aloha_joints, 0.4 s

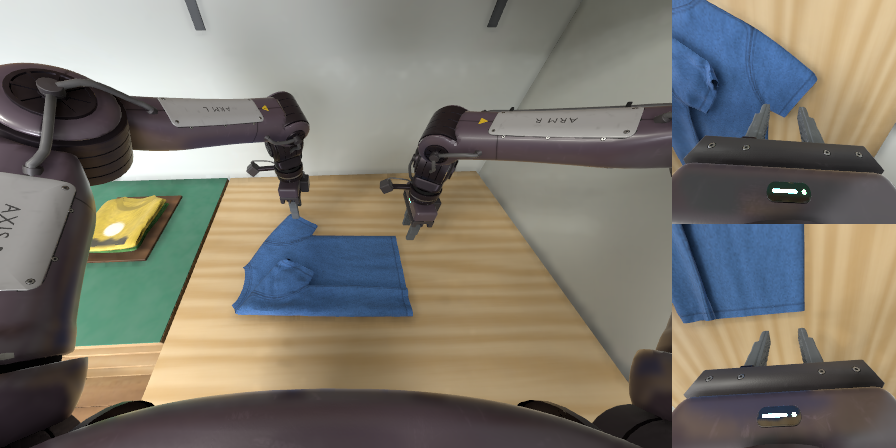R joints 117 35 -126 97 -67 19 59, 515 -199 892, 0 0 -100, 100 -1 0, 40. L joints 110 13 -125 70 -68 29 56, 592 114 892, 0 0 -100, 100 -1 0, 40. Torso joints 663. Base. Head 0 50. Camera 135 -1 1369, 64 0 -77, 0 -100 0
[1.925, 0.227, -2.185, 1.219, -1.180, 0.501, 0.974, 0.36, 2.044, 0.608, -2.202, 1.686, -1.177, 0.339, 1.034, 0.36, 0.663, 0.000, 0.000, 0.000, -0.001, 0.871]

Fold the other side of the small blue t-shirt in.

[1.895, 0.211, -2.211, 1.152, -1.166, 0.516, 0.934, 0.33, 2.006, 0.569, -2.197, 1.644, -1.160, 0.334, 1.040, 0.34, 0.663, 0.000, 0.000, 0.000, -0.001, 0.871]
